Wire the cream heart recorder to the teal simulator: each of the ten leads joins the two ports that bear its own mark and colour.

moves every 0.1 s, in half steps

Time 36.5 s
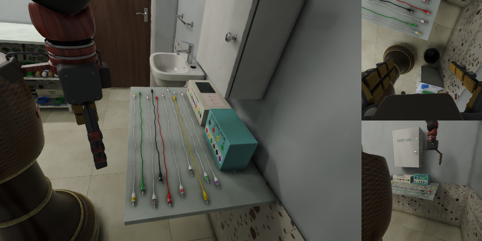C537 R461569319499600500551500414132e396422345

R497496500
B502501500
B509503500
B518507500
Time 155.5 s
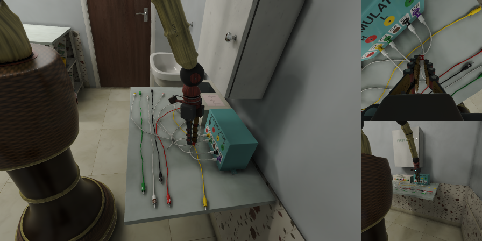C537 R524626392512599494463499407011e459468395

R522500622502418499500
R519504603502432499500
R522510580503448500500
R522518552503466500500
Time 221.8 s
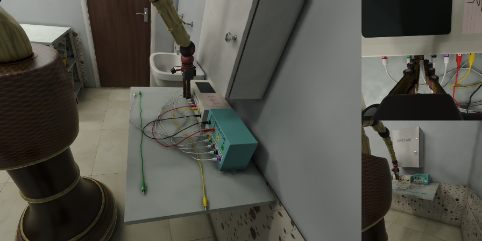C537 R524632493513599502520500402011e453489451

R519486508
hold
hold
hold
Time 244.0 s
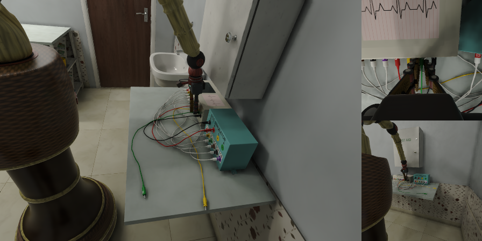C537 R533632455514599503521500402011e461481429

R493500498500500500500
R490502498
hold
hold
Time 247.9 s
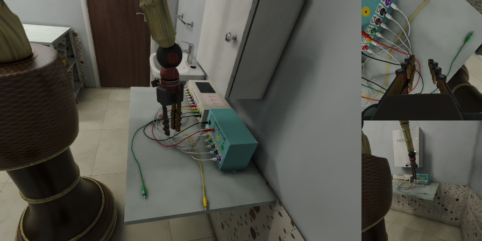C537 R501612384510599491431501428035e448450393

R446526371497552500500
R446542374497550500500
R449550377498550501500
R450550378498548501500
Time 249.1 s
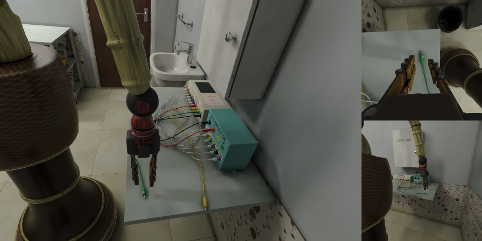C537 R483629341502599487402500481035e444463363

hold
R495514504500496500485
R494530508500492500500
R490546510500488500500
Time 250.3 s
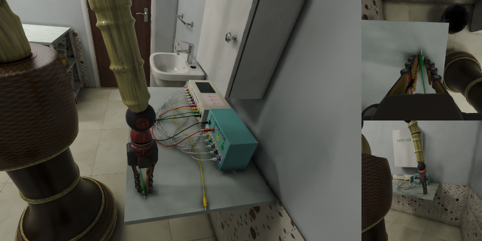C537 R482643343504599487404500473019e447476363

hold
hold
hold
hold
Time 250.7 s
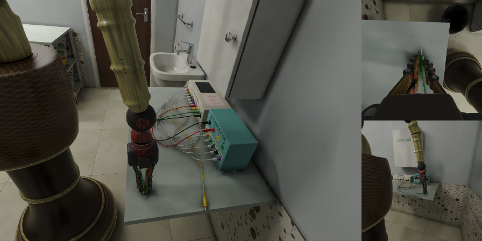C537 R483643343504599487404500473011e447476363

hold
hold
hold
hold
R492476506500498500500
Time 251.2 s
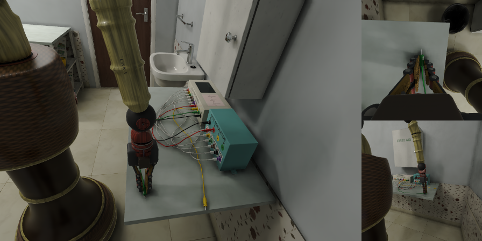C537 R483643343504599487404500473011e447476363

R497446513500494500500
R515410521500484500500
R532394530498472501500
R557392539498454501500
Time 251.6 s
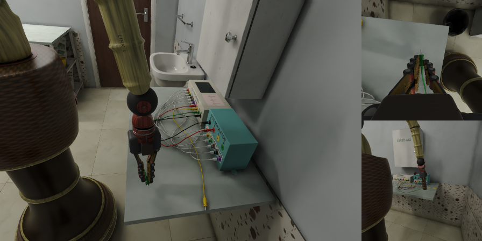C537 R484631345505599487406500466011e445463367

R576400546501440502500
R595422554501426502500
R606444561501418502500
R614470564501410502500
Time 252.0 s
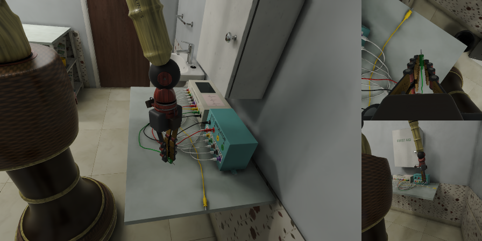C537 R503613356510599490434499425011e449452373

R618486566502406499500
R616498566502408499500
R610500562500414497500
R593502554502430496500
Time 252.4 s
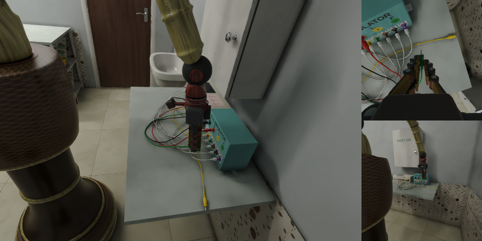C537 R524612367512599497483499401011e457458379

R573508542503446497500
R551516528502466499500
R541520518500480497500
R529524510
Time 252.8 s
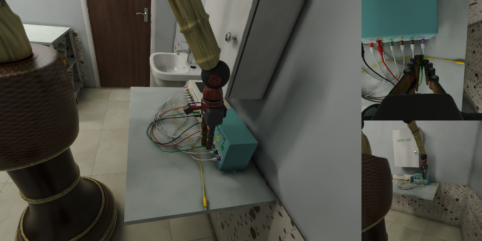C537 R539616375513599502518500402011e463466381

R522522508500496497500
R511512504
hold
hold
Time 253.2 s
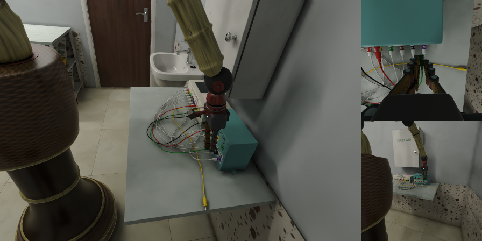C537 R542620375514599502519500402011e465471381

hold
hold
R501496502
R505494503
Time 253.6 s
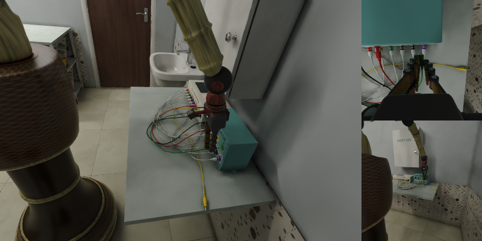C537 R542620375514599502519500402011e465471381

R508494504500498500500
R508494504
R507496502
R507496502
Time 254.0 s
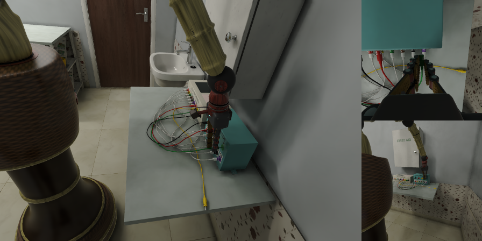C537 R544619376514599502520500402011e465472382

R508496501
R510494502
R510494502
R515492503
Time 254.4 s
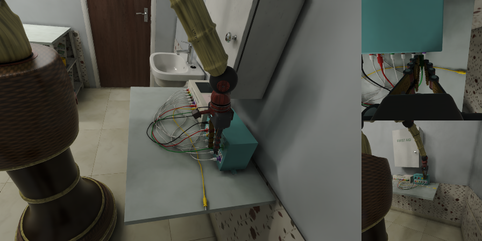C537 R546619376513599503520500402011e466473382

R514492501500500497500
R516490500499500496500
R514488501
R518486500499502493500
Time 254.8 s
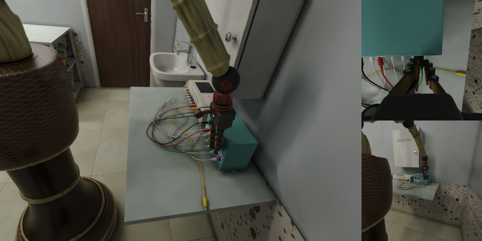C537 R547619376513599502521500402011e467474382

R518484500
hold
R517484499
hold
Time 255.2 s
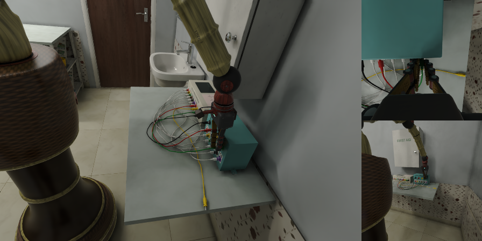C537 R549619377514599503520500402011e467474382

hold
hold
R502492499500500497500
R493498498500500500500
R492498499
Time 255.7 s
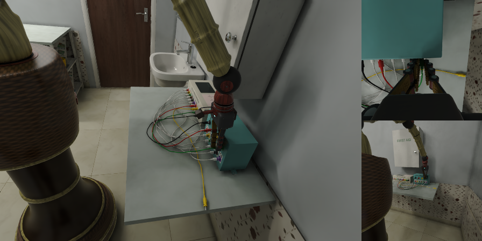C537 R549619377514599503521500402011e467474382

R492500499498500501500
hold
hold
R496496501500500500500
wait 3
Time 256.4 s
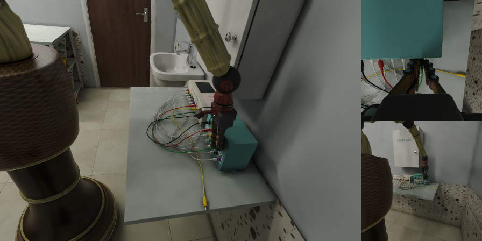C537 R549619377514599503521500402011e467474382

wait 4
R496496501500500500510
R496496501500500500508
hold
hold
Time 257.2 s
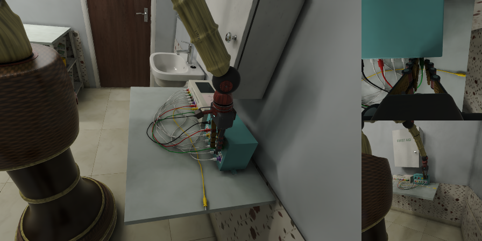C537 R548619377514599503521500402019e466474382

hold
hold
hold
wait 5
R497494503498500501500
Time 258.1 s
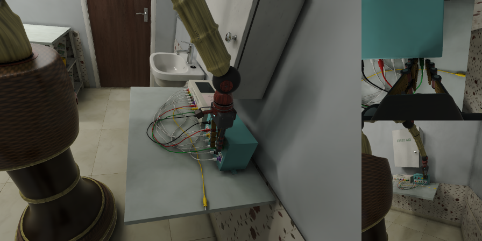C537 R548619377514599503521500402019e467474382

hold
hold
hold
R485472494500502500500
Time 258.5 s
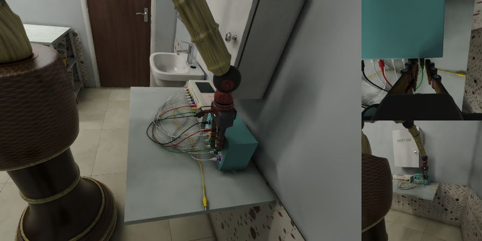C537 R548619377513599502521499402019e467474383

R472450484500512500515
R463446458502542499500
R457468432502576499500
R462492415501596502500
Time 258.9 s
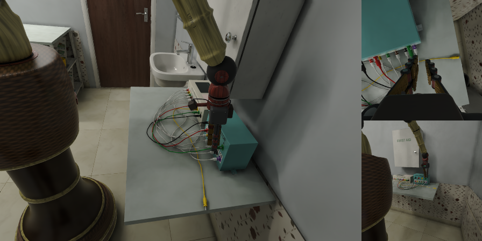C537 R541611367514599498485500401020e462465379

R471510413501600502500
R480528416498602501500
R484542417498602501500
R488548419498602501500
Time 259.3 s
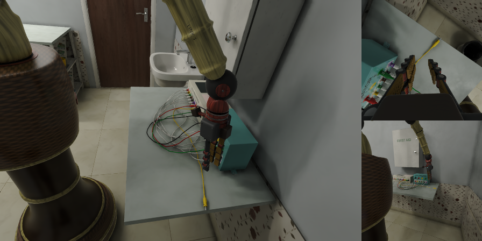C537 R538618350508599490425500434034e463469373

R491550419500598500500
R493546428499588498500
R493538441499576498500
R494526458499556498500
